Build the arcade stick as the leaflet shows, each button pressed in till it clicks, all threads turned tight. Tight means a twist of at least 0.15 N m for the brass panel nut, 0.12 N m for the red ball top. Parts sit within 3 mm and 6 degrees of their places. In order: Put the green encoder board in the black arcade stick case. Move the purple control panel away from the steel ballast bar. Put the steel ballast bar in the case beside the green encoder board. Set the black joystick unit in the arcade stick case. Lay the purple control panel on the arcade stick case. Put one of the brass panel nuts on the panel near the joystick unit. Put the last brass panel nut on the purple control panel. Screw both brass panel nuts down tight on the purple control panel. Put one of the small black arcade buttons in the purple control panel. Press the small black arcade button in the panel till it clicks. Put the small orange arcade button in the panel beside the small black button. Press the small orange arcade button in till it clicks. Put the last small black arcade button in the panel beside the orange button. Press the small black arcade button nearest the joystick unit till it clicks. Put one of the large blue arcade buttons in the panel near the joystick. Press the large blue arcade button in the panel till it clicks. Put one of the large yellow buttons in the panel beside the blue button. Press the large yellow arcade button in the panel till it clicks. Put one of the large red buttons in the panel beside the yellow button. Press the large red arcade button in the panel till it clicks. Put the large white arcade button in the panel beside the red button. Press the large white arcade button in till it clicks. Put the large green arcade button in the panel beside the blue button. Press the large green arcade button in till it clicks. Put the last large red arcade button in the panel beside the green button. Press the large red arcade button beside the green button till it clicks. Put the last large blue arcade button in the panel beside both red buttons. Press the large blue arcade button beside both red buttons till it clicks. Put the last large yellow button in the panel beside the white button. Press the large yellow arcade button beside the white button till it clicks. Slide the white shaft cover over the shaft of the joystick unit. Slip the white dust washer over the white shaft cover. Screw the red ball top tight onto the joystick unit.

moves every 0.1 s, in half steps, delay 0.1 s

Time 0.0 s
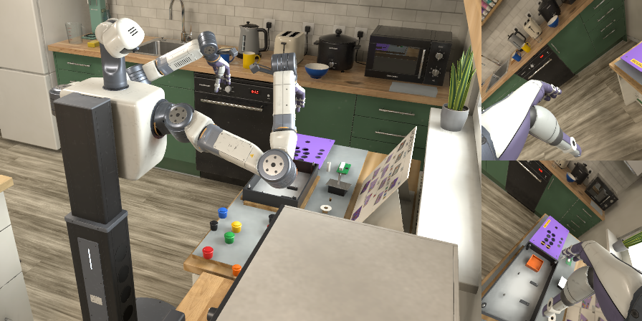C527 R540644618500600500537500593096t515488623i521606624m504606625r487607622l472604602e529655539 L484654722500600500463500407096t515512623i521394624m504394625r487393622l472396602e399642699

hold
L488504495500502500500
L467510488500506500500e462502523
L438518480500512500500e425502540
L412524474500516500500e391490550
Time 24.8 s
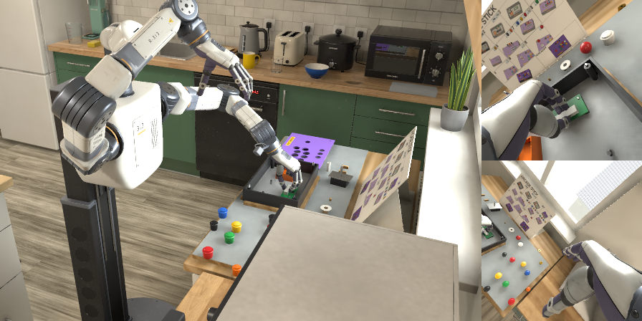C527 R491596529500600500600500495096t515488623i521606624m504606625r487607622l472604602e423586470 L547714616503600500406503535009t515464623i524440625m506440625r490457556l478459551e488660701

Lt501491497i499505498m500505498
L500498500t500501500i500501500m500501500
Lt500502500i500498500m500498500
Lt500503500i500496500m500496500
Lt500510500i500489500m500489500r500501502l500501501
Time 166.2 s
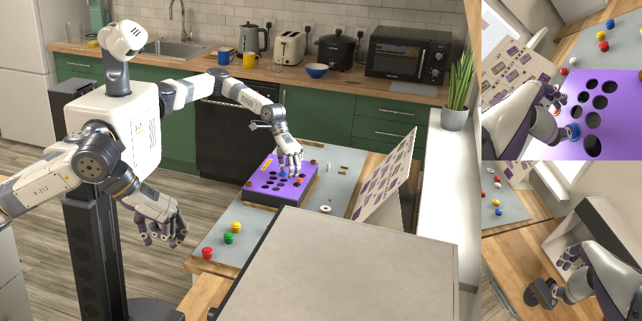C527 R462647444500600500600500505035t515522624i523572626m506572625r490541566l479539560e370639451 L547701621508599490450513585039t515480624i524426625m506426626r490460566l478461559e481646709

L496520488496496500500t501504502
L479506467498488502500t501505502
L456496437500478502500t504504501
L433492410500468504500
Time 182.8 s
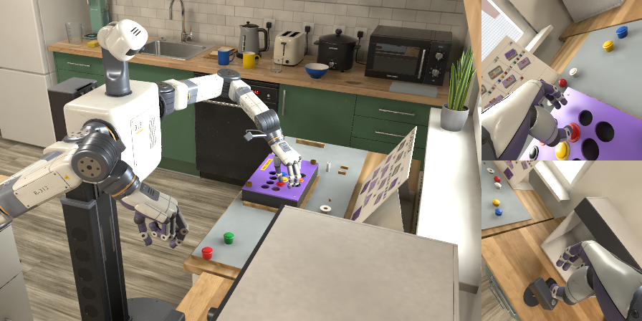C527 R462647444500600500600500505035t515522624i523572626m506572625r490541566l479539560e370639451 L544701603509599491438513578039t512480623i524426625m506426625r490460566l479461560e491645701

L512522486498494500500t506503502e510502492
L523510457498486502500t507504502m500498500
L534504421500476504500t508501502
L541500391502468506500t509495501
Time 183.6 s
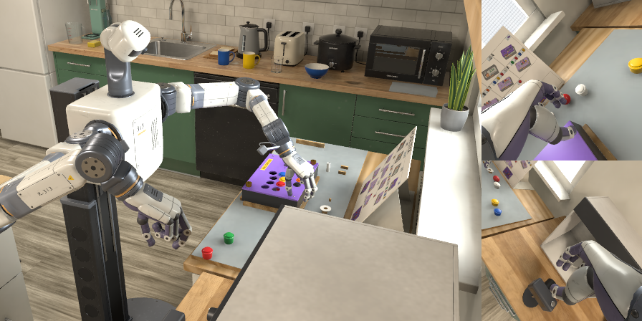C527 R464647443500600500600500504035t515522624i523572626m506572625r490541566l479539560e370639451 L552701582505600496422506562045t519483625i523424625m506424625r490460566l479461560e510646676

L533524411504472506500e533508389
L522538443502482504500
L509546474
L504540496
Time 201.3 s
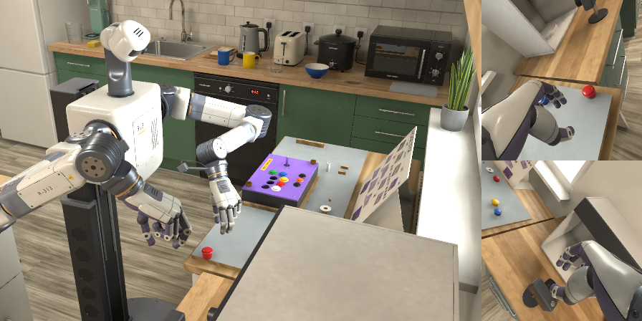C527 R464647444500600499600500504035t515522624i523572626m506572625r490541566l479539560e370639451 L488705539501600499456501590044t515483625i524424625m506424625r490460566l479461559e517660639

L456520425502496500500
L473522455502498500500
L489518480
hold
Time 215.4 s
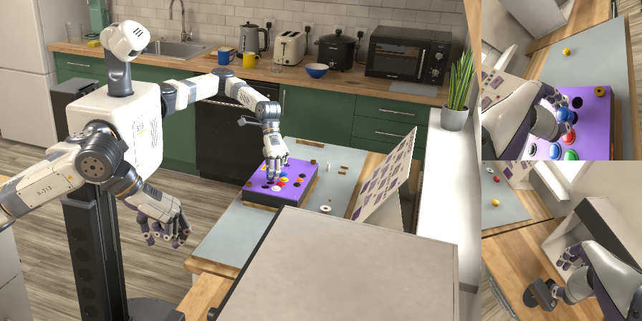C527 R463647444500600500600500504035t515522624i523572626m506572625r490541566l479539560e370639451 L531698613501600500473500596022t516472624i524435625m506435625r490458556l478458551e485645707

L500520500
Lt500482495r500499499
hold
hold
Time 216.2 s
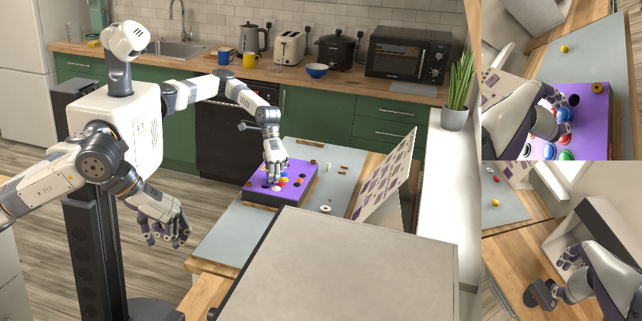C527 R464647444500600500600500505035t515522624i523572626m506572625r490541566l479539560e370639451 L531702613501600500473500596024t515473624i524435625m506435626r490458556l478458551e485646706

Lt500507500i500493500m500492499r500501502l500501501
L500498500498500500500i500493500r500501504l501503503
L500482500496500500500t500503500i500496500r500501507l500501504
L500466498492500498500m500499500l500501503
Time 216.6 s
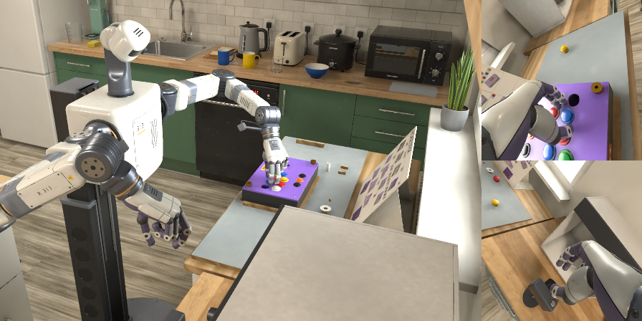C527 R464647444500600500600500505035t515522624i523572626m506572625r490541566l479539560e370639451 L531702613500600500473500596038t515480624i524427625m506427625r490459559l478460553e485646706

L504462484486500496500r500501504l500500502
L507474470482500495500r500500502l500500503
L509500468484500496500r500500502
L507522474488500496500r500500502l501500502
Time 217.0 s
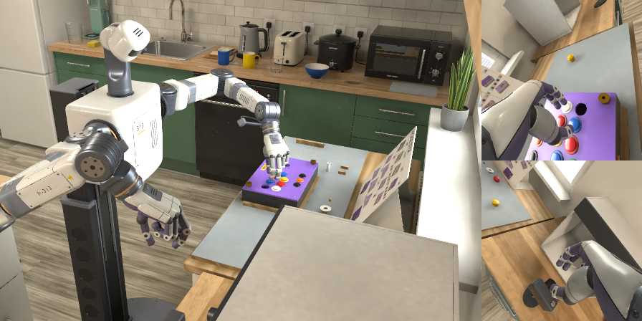C527 R463647444500600500600500504035t515522624i523572626m506572625r490541566l479539560e370639451 L532696609503599490474510596039t515480624i524426625m506426625r490460564l478460557e484645707

L506536486r500500502l501500502e508506494
L502542492e508504494
L502540496l500500501
L500548498l500501501
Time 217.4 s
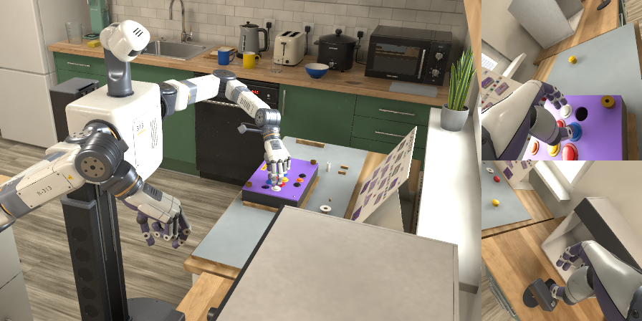C527 R463647444500600500600500505035t515522624i523572626m506572625r490541566l479539560e370639451 L533701606505599487474514595040t516481624i524426625m506426625r490460566l479460559e485646706

L502550498
hold
Lt500499502
L502548500
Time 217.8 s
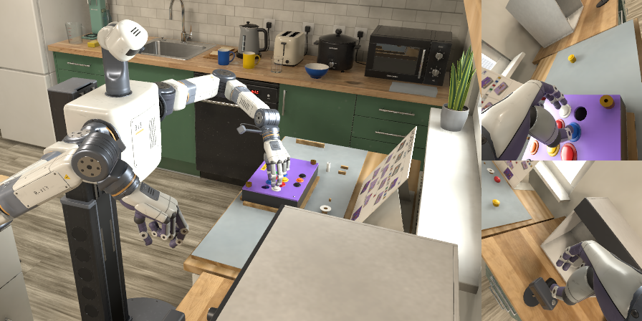C527 R462647444500600500600500505035t515522624i523572626m506572625r490541566l479539560e370639451 L533701606505599488473512596040t515481623i524426625m506426625r490460566l478461560e486647705

hold
L502540494t500501502i500497500m500497500
L502522488496498502500t500502502
L503510462496490502500t500502502
L502504428498480502500
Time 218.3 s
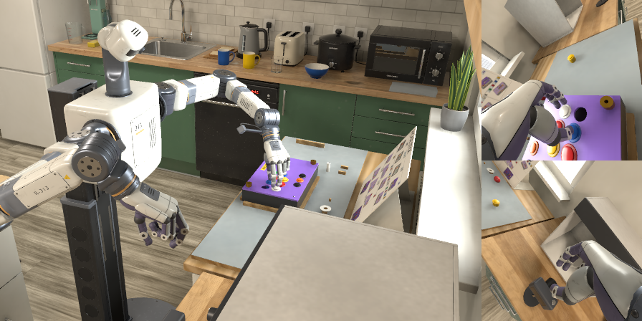C527 R462647444500600500600500504035t515522624i523572626m506572625r490541566l479539560e370639451 L532701605504599490473511596043t514482624i524424625m506424625r490460566l478461560e487647704

L497506398498472502500t502496501
L496510382500466502500t503494500
L496508380502462500500t501498499
L498510380504462500500e578522385
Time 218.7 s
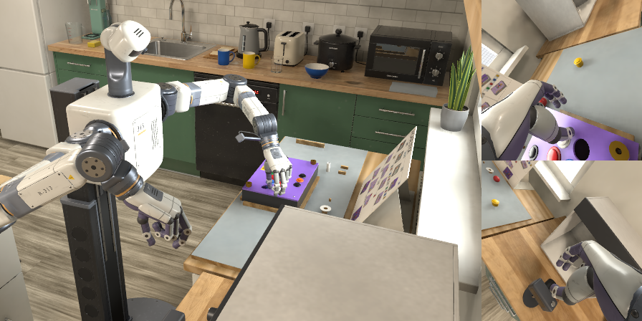C527 R464647443500600500600500504035t515522624i523572626m506572625r490541566l479539560e370639451 L532702589503600491457509590045t515484626i524424625m506423625r490460566l478461560e498649694

L498512380504462502500e572522376
L500512382504462504500e564518362
L498512380504462504500e552522358
L498512382506462504500
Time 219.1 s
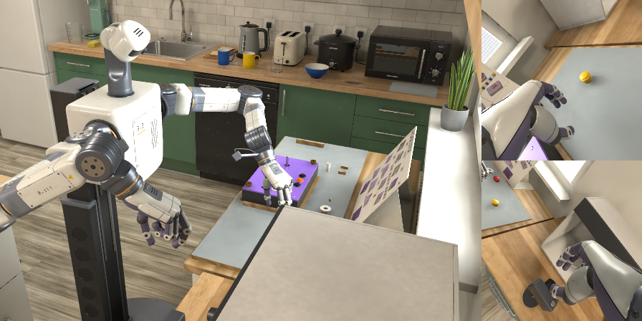C527 R464647444500600499600500504035t515522624i523572626m506572625r490541566l479539560e370639451 L532704566503600495436506577044t515482625i524424625m506423625r490460566l478461560e512653671

L499512388504464504500
L499516396504468504500
L500518422502476502500
L499520452502486502500
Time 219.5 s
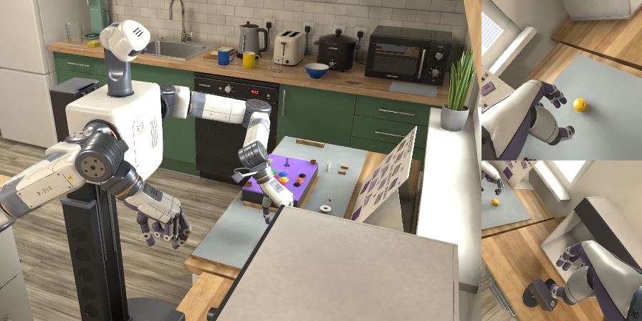C527 R464647443500600500600500504035t515522624i523572626m506572625r490541566l479539560e370639451 L532706547501600499421502562044t515482625i524424625m506423625r490460566l478461560e517657643

L499516480500492500500
L500510496500498500500
hold
hold
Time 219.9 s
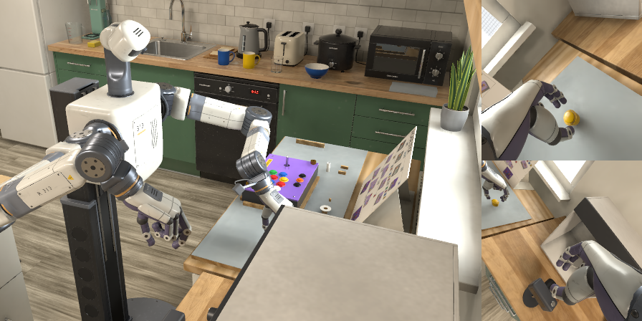C527 R464647444500600500600500505035t515522624i523572626m506572625r490541566l479539560e370639451 L531709538500600500416500554044t515482625i524424625m506423625r490460566l478461560e517659635

hold
L500514498e500500498
L502526498
L502534498
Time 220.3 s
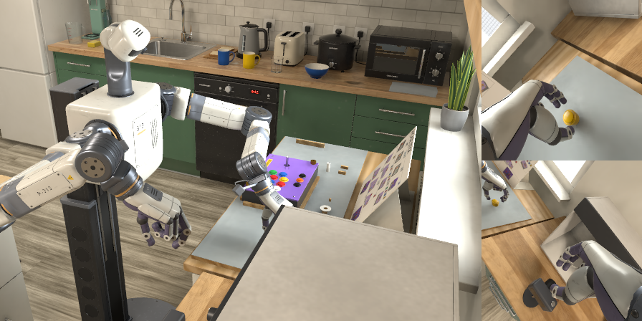C527 R464647444500600500600500505035t515522624i523572626m506572625r490541566l479539560e370639451 L531711538500600500416500554044t515482625i524424625m506423625r490460566l478461560e517659635

L500532500
L498522500
hold
hold
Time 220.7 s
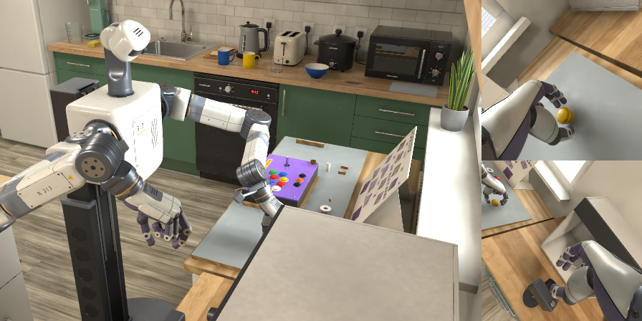C527 R464647444500600500600500504035t515522624i523572626m506572625r490541566l479539560e370639451 L532716538500600500416500554044t515482625i524424625m506423625r490460566l478461560e516662635

hold
L500502500t500488499i500512500m500511500
hold
Lt500488500i499512500m500511500
L500502500t500498500i499501500m500501500
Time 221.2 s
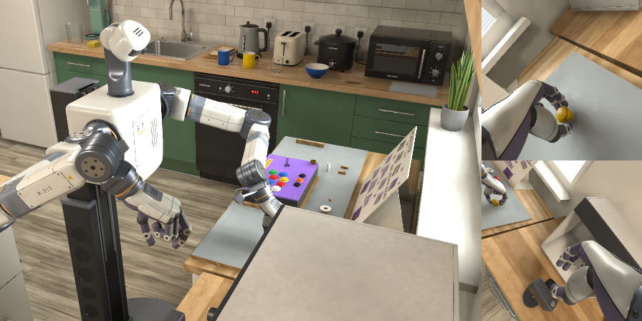C527 R464647444500600500600500504035t515522624i523572626m506572625r490541566l479539560e370639451 L532716538500600500416500554026t515473624i524433625m506432625r490460566l478461560e516662635

Lt501492498i499502499m500502499r500500498l501500498
Lt502484495i499505498m500505497r500500497
Lt502482494i499508497m500508496l501500497
L500496502t501482494i499511497m499510496r500500497
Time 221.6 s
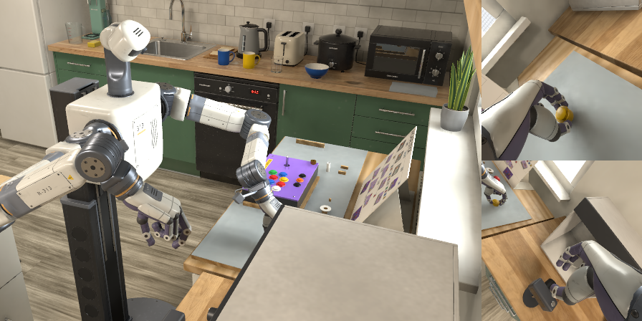C527 R464647444500600500600500504035t515522624i523572626m506572625r490541566l479539560e370639451 L532717538500600500416500554023t515471624i524434625m506433625r490460564l479461558e516662635

L498482512500504500500t501483495r500500497l501500497
L499464526500508500500r500500497
L496452560500518500500r500500497l500500498
L493452590500526500500i498509498r500500497l500500498e499466608
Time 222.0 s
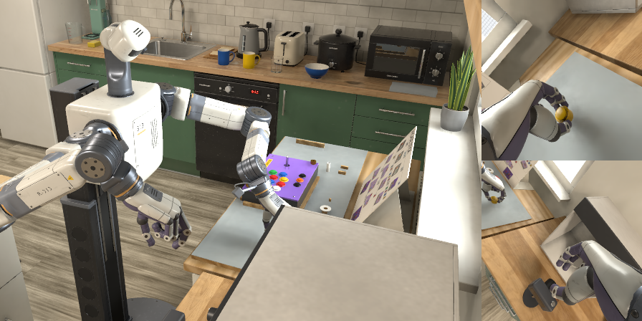C527 R464647443500600500600500505035t515522624i523572626m506572625r490541566l479539560e370639451 L531712541500600500418500557022t515471624i524435625m505433624r490460561l479461555e517661637

L491458612500534500500e490460632
L490462618500536500500m500509498r500499498l500499498
L490466620500538502500
L490466618500538502500
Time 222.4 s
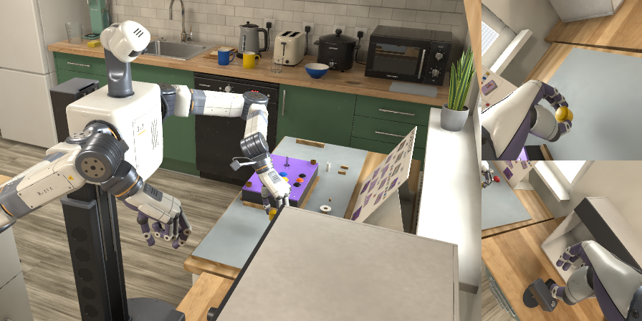C527 R464647444500600500600500505035t515522624i523572626m506572625r490541566l479539560e370640451 L530704562501600500432501574022t515471624i523434625m505433625r490460558l479460552e515654660

L490466618500536502500r500499499l500499499
L490466618500536500500
L492466618500536500500e425466608
L492470616500536502500r499499499l500499499
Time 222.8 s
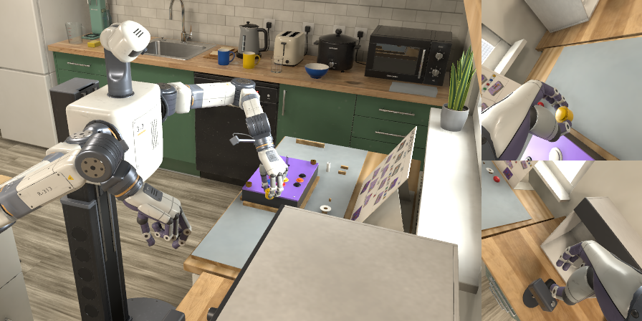C527 R464647444500600500600500504035t515522624i523572626m506572625r490541566l479539560e370640451 L528698582501600500450501586022t515471624i523435625m505434625r491459557l478459551e504649686

L493480604500532502500
L493496582502526500500
L496518550502518500500t500482494m501509496r500498499
L499536520
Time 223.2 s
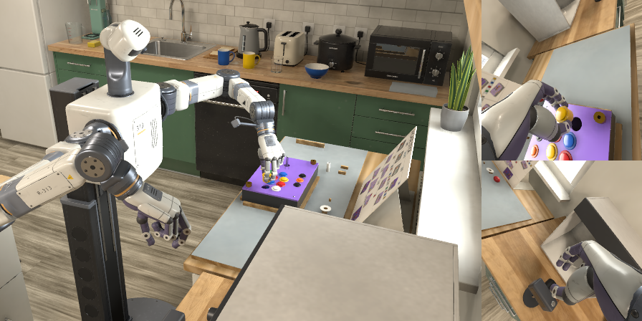C527 R463647444500600500600500505035t515522624i523572626m506572625r490541566l479539560e370639451 L526694602501600499469501595022t515471624i523435625m505434625r490458556l478458551e490645702

L502542504
L502536500
L500520500
hold
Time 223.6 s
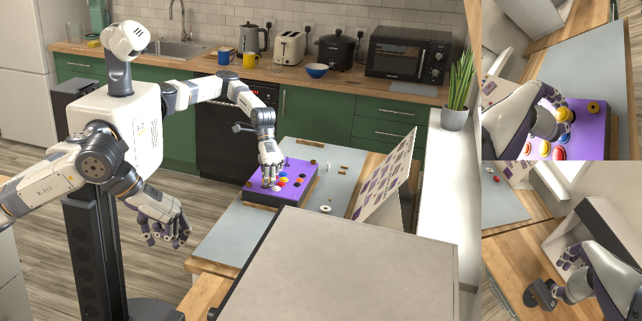C527 R464647443500600500600500504035t515522624i523572626m506572625r490541566l479539560e370639451 L526702605500600500473500596022t513471624i523435625m507433625r490457555l478458550e488646703

L500500500t503483495i499509497
hold
hold
hold
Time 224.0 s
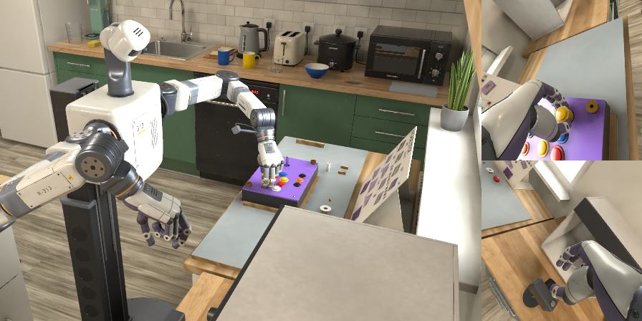C527 R464647444500600500600500505035t515522624i523572626m506572625r490541566l479539560e370639451 L526702605500600500473500596022t514471624i524435625m507433625r490457555l478458550e488647703

L500502500t501487496i499506498m499507497
Lt500495499i500502499m500502499
Lt500501500i500499500m500499500
Lt500503500i500497500m501497500
Lt500505500i500495500m500495500
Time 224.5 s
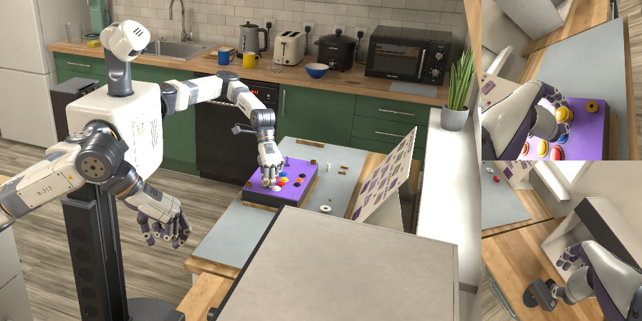C527 R464647444500600500600500505035t515522624i523572626m506572625r490541566l479539560e370639451 L526702605500600500473500596024t514472624i524434625m507432625r490457555l478458550e488647703

L500496500t501507500i499492500m500493500r500502504l500501504
L500482500496500500500i499494500m500496500l500501503
L502466498492500498500r500502507l501502506
L506464484486500496500l500500503
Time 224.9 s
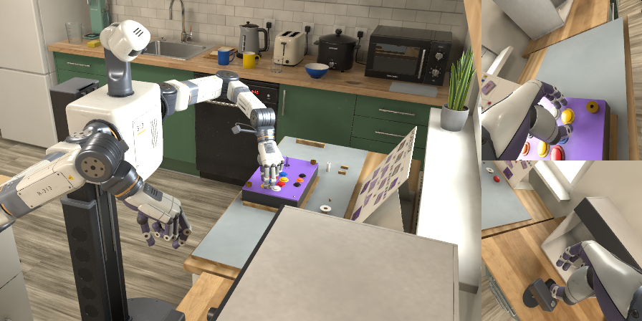C527 R464647444500600500600500504035t515522624i523572626m506572625r490541566l479539560e370639451 L526701605500600499473501596038t515479624i524427625m507426625r490458558l478459553e488646703

L507476470482500495500r500500502l500500503
L509502468484500496500m499500500r500500502l500500502
L507522476488500496500r500501503
L506538486
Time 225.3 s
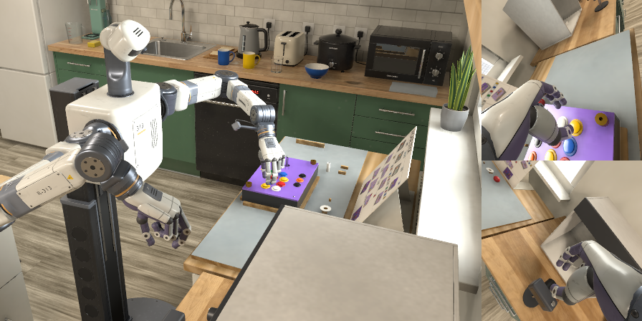C527 R463647444500600500600500504035t515522624i523572626m506572625r490541566l479539560e370639451 L527696601503600490473510596039t515480624i523426625m507426625r490459563l478460557e488647704

L502542494r500500502l501500501
L500542496
L500550498e506508494
L502548498t500500501l500501501
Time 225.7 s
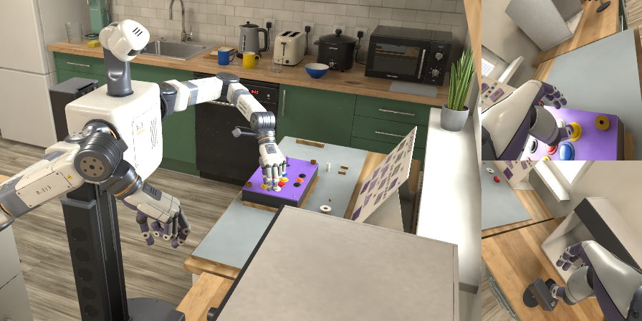C527 R463646444500600500600500505035t515522624i523572626m506572625r490541566l479539560e370639451 L528701598505599487473514595040t515480623i523426625m506426625r490460566l479460559e489649703

L504548498t501500502
hold
Lt502499503
hold
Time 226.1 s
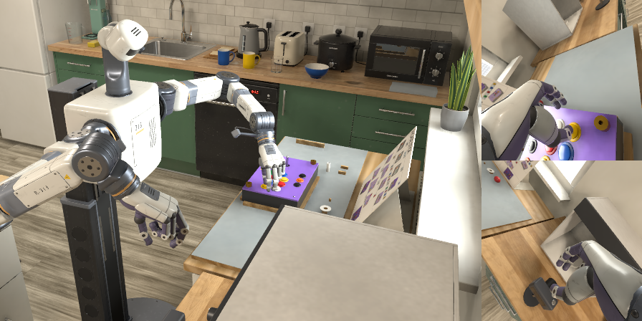C527 R462647444500600500600500505035t515522624i523572626m506572625r490541566l479539560e370639451 L528701598505599489473512595040t514481623i523426625m506426625r490460566l479461559e490648702

L502538500
L502518500t502499502
L504500500
L504482498
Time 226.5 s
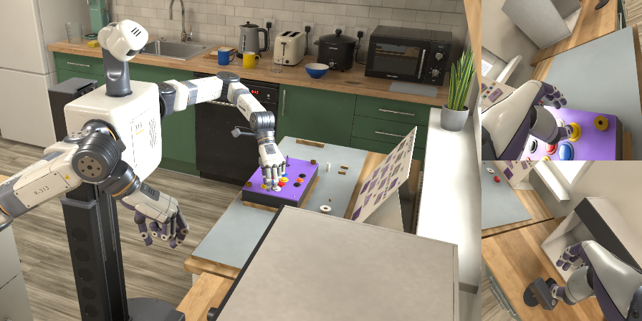C527 R463647444500600500600500504035t515522624i523572626m506572625r490541566l479539560e370639451 L528701598504599489473511596039t514480625i523426625m506426625r490460566l479461559e490648702

L500474500t502500501
L498476500t500500499
hold
hold
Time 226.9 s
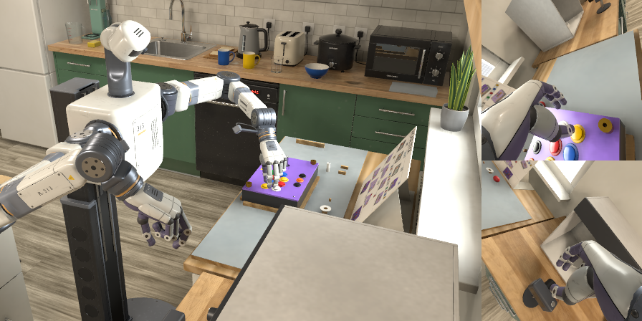C527 R464647444500600500600500504035t515522624i523572626m506572625r490541566l479539560e370639451 L528697598504599487473513595039t516480626i523426625m506426625r490460566l479461559e489647703

hold
hold
Lt499500500
Lt499501500i500499501m500501500
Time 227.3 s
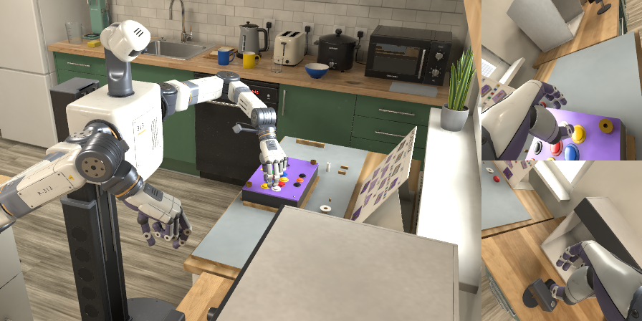C527 R464647444500600500600500505035t515522624i523572626m506572625r490541566l479539560e370639451 L528697598504599487473514595039t516480625i523426625m506426625r490460566l479461559e489647703

Lt499508501i499491502m500509496
Lt500519501i496480502m499524479
Lt500527499i495474499m500529459
Lt501524497i494479496m501520460
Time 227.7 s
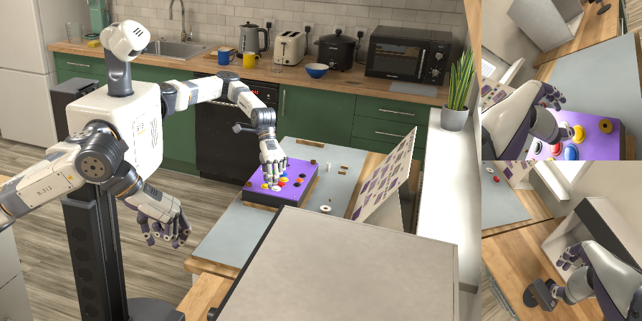C527 R464647444500600500600500505035t515522624i523572626m506572625r490541566l479539560e370639451 L528697598504599487473514595046t515488626i522416627m505438618r490460566l479461559e489647703

Lt500515497i495489496m501506476
Lm500502491
Lm500500495
Lm500500496
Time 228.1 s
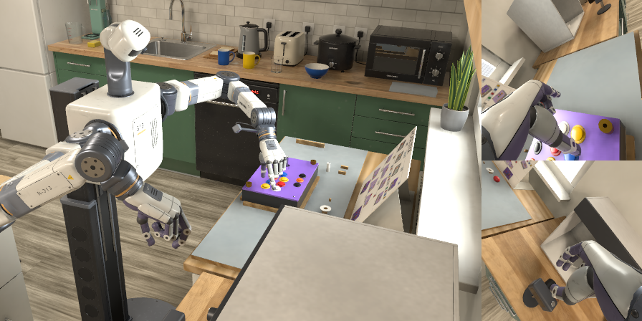C527 R464647444500600500600500505035t515522624i523572626m506572625r490541566l479539560e370639451 L528697598504599487473514595069t515512623i515399625m506457579r490460566l479461559e489647703

Lm500499497
hold
hold
L516502515500492504500t500485501i500510500
L533502533498484510500t500483500i500511500
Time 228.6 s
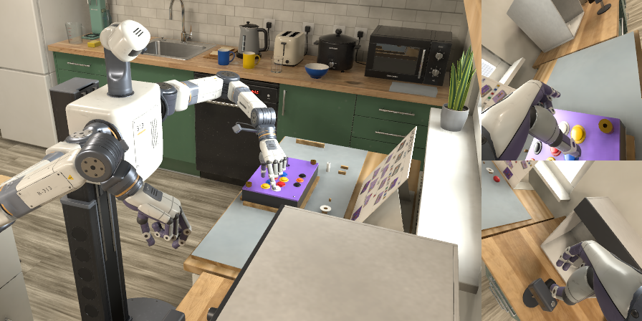C527 R464647444500600500600500504035t515522624i523572626m506572625r490541566l479539560e370639451 L528697598504599487473514595069t515512623i515399625m506457574r490460566l479461559e489647703

L556502556498474514500t500486498i500510499
L568504570497468518500t500491493i500510488
L576504578495466520500t501489485i501512482
L576506578495464520500t501490486i501510485
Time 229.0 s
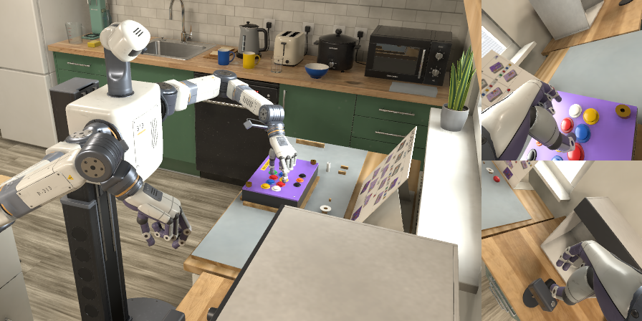C527 R464647444500600500600500505035t515522624i523572626m506572625r490541566l479539560e370639451 L539697609496599485455512589041t515492620i515417619m506456574r490460566l479461559e486646705

L576504576493464518500t501489490i501509493
L576504576493464518500t501489496i501510499
L576504580491464518500t501491498i501506499e498496502
L574504578491466518500t500497499i501505500e500498500
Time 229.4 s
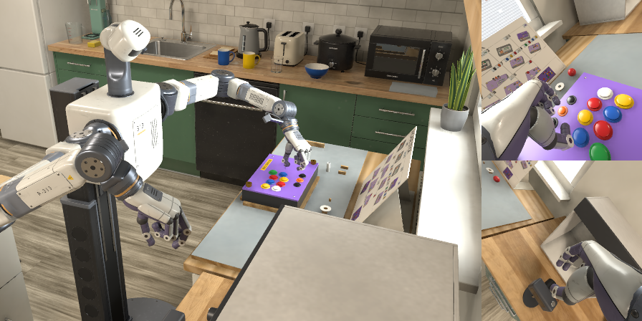C527 R464647443500600500600500504035t515522624i523572626m506572625r490541566l479539560e370639451 L553698623488597478434509575020t517478607i517429608m506456574r490460566l479461559e484647707

L574504580489464516500i500502500e504498498
L574506578488464514500
L574506578488464514500t500498500
L572506578486466514500t500499500i500503499
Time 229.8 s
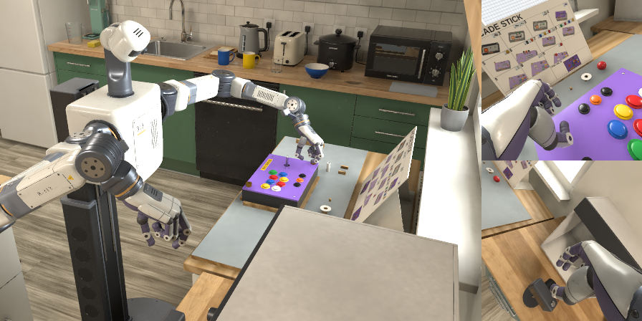C527 R464647444500600500600500504035t515522624i523572626m506572625r490541566l479539560e370640451 L568699638484593467418505556017t517477606i517432608m506457574r490460566l479461559e484647707

L572504578484466512500t500497500i500501500
L574506580484464512500t501497499i501504498m500500499r500500499l500500499
L572510576484464510500t501499500i500499500m501500500r500501500l501500500
L570516576484466508500r500501500
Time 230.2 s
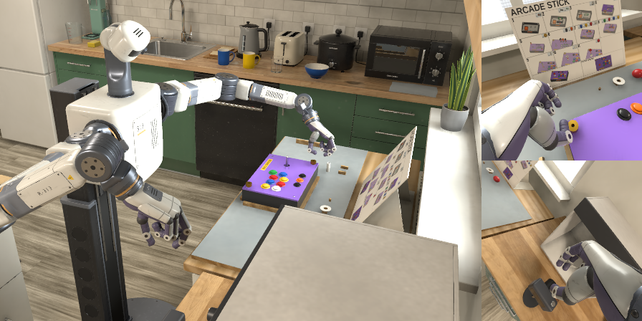C527 R464647444500600500600500504035t515522624i523572626m506572625r490541566l479539560e370639451 L582700653484587454407502535013t517473606i518434607m506457574r490460566l478461559e488649704

L558534562486472506500m500500501r500500501l500500501
L541550547490478504500e529524471
L521560523e515522480
L508554510498494500500e510520486
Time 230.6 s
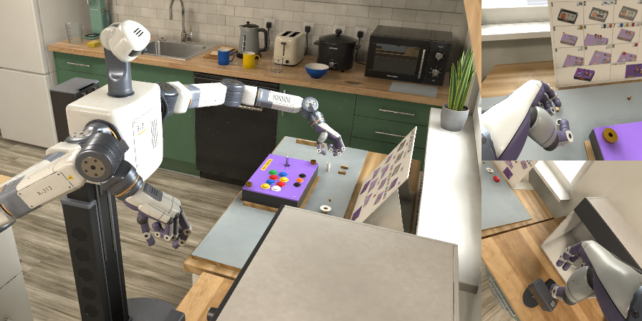C527 R464647444500600500600500504035t515522624i523572626m506572625r490541566l479539560e370639451 L593706663489582444402500519014t518474606i517432608m506457574r490460567l478461560e493653698

L500536500
hold
L500502500
hold
